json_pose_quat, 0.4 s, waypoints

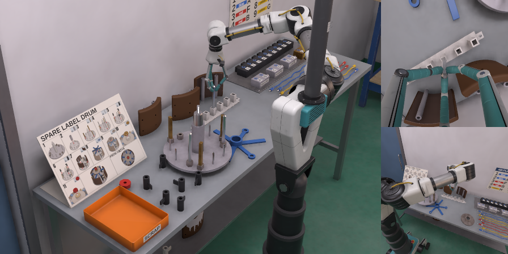R 636 -359 150, 0 1 -100, 87 49 1, 6, tips 0 -9 199, 8 5 200, -8 5 199. Base. Camera -708 1463 1463, 52 -64 -56, -77 -63 1
{"arm": {"position": [0.636, -0.359, 0.150], "rotation": [0.001, 0.506, 0.863, 0.003], "gripper": 0.006, "thumb": [0.000, -0.009, 0.199], "index": [0.008, 0.005, 0.200], "middle": [-0.008, 0.005, 0.199]}, "base": [0.000, 0.000, 0.000]}

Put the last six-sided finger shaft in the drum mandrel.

{"arm": {"position": [0.636, -0.359, 0.189], "gripper": 0.024, "thumb": [0.000, 0.010, 0.190], "index": [-0.020, -0.011, 0.185], "middle": [0.018, -0.011, 0.186]}}
